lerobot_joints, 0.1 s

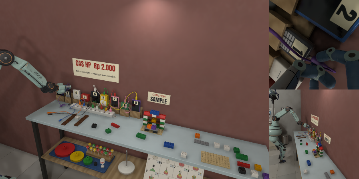R joints 40 44 95 135 40 -149, 609 -399 134, 89 -20 -41, 39 -9 91, 21, tips 0 27 100, 13 6 132, -12 7 131. Torso joints 282. Base. Camera -873 -1182 829, 91 12 -39, 14 -99 4
{"j1.pos": 40.3, "j2.pos": 44.3, "j3.pos": 95.5, "j4.pos": 135.1, "j5.pos": 40.4, "j6.pos": -149.4, "grip.pos": 15, "thumb_x.pos": 0.0, "thumb_y.pos": 27.5, "thumb_z.pos": 99.8, "index_x.pos": 13.1, "index_y.pos": 5.8, "index_z.pos": 131.5, "middle_x.pos": -11.7, "middle_y.pos": 6.6, "middle_z.pos": 131.2, "t1.pos": 281.6, "forward.pos": 0.0, "left.pos": 0.0, "turn_left.pos": 0.0}

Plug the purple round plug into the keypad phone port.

{"j1.pos": 39.8, "j2.pos": 42.6, "j3.pos": 93.3, "j4.pos": 124.8, "j5.pos": 31.9, "j6.pos": -139.3, "grip.pos": 4, "thumb_x.pos": 0.0, "thumb_y.pos": 27.4, "thumb_z.pos": 99.9, "index_x.pos": 4.4, "index_y.pos": 4.3, "index_z.pos": 126.3, "middle_x.pos": -3.6, "middle_y.pos": 4.5, "middle_z.pos": 126.3, "t1.pos": 281.6, "forward.pos": -0.1, "left.pos": -0.1, "turn_left.pos": 0.0}
